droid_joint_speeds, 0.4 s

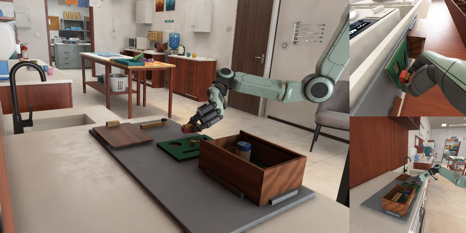R joints 23 12 86 61 -81 -144, 662 -27 68, 81 15 -56, -19 98 -1, 12, tips 20 34 148, 21 76 150, 8 54 76, -14 52 67. Torso joints 823. Base. Camera 886 868 371, -16 -95 -28, -99 16 4

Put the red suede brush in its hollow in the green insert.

[0.00, 0.04, -0.12, 0.06, -0.29, -0.24, 1.00, 0.000, 0.000, 0.000, 0.000, 0.000, 0.000, 0.000, 0.000, 0.000, 0.000, 0.000, 0.000, 0.000, 0.000, 0.000, 0.000]
